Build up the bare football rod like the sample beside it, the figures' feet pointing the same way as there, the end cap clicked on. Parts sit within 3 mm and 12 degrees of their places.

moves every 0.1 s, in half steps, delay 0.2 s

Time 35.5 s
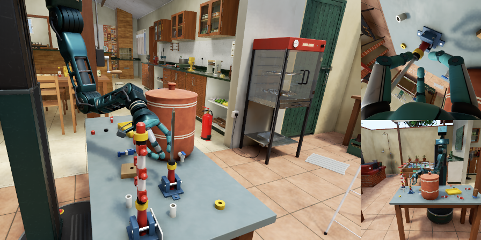C517 R483576416550584480494527596039t500472652i524514652m476514653e400552478

hold
hold
hold
R500496500
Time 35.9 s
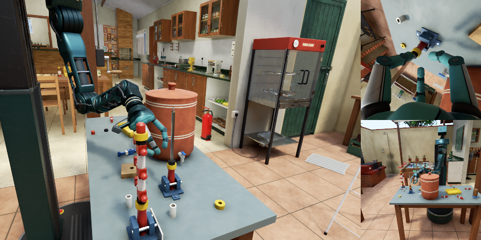C517 R481575416550584479494528596039t500472652i524514652m476514653e399552479

R500486500e500484498
R500470500e500468500
R500454500e500456498
R500446500e503454497
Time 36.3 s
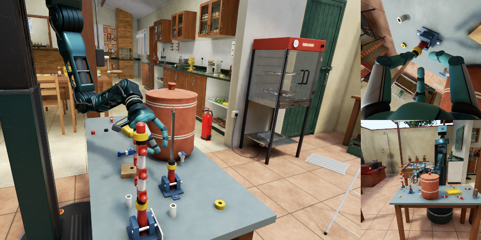C517 R481571416550584479494528596039t500472652i524514652m476514653e399549479

R500446500e503454497
R500452500e500456498
R500460500e500458500
R500460500e500458500
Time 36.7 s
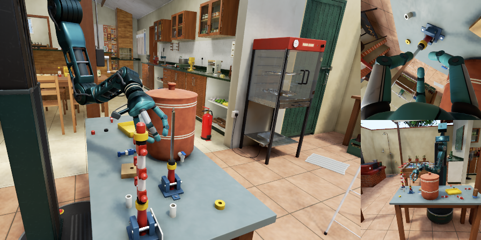C517 R481561416550584479494528596039t500472652i524514652m476514653e399540479

R500460500e500458500
R500458500e500458500
R500462500e500458500
R500472500e496458501
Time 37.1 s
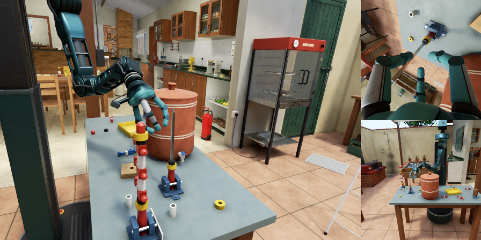C517 R481552416550584479494528596039t500472652i524514652m476514653e399531479

hold
hold
hold
R500496500
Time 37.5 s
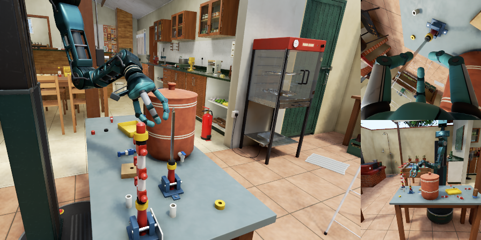C517 R481549416550584479494528596039t500472652i524514652m476514653e398526479

hold
R499500504502500500500t500498500i502501500m498501500
R489512518506506499500
R477528536513516499500
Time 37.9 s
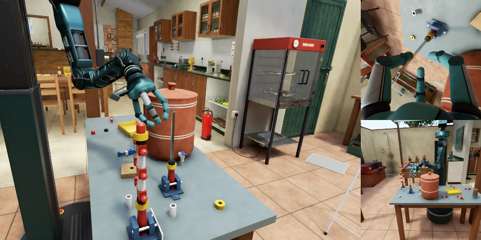C517 R481549416550584479494527596040t500472652i524514652m476514653e399526479

R464544555519524498500
R454554569523530499500
R450562578525534500500
R448564580525536500500
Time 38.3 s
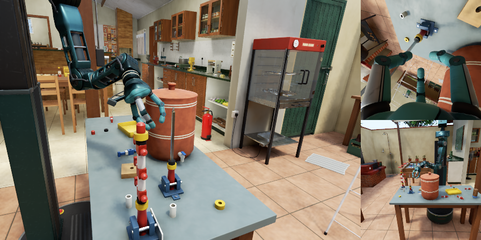C517 R475557426548586482509516598043t500470652i526515652m474515653e392528484

R448566580526536502500
R448564580526536502500
R450564580524536502500
R449562582525536500500
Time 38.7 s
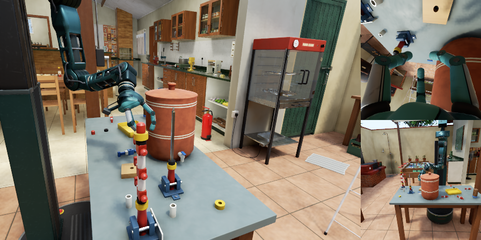C517 R464570443544589485534499594043t500470652i526515652m474515653e383529490

R451560585525538500500
R450556589525538500500
R451552591525538500500
R454550594523538499500
